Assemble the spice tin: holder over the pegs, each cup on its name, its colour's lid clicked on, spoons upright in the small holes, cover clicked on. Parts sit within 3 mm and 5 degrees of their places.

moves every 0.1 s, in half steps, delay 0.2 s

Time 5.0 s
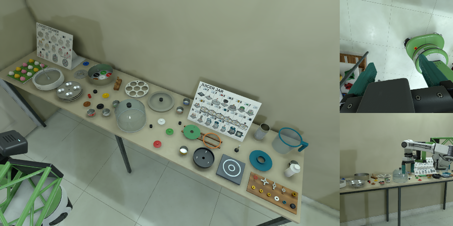C552 R305719325500600500599500489094e321674245

hold
B501500500
B504502498
B508504497
B513505496
B517507494
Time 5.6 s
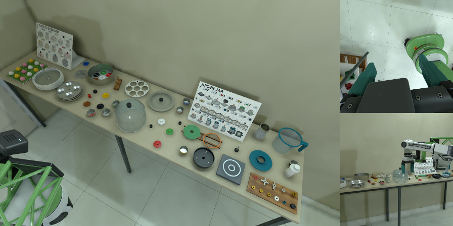C552 R305719327500600500599500488094e321674246

B520508492
B524510491
B528512490
B531513488
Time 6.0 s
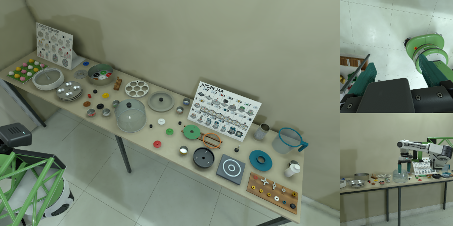C552 R305719337500600500599500486094e320674255

B534514487
B538515486
B541516485
B543517484
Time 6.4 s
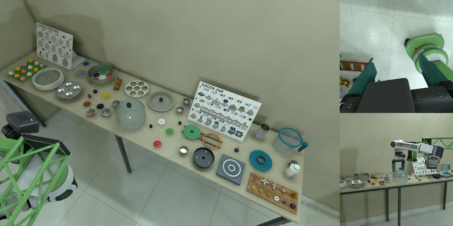C552 R306719355500600500598500482094e317674271

B544518483
B546519483
B548519482
B549519482
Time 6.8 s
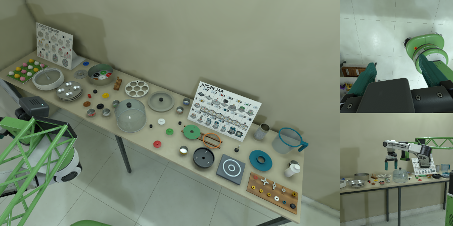C552 R308719379500600500597500477094e315674294

B549520482
B549520481
B550520482
B550520482
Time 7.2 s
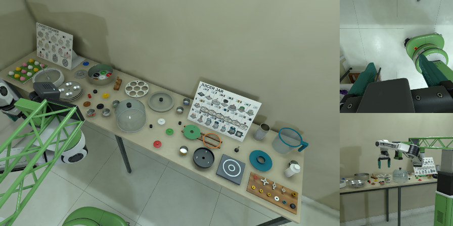C552 R311719405500600500596500472094e314674321

B548519482
B547519483
B546518483
B544518483
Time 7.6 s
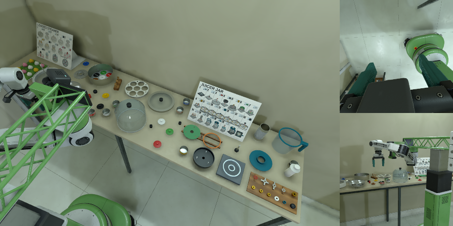C552 R317719432500600500594500467094e314674347

B541517484
B538516486
B536515487
B533513488
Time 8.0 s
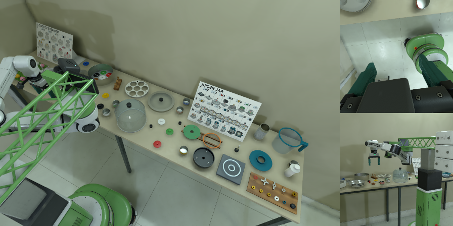C552 R322719455500600500592500462094e316674371

B530512489
B527511490
B523509491
B518507493
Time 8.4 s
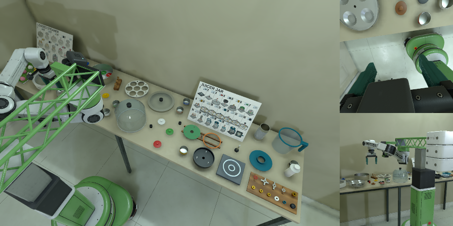C552 R327719472500600500591500459094e318674389

B514506495
B511505496
B507503497
hold
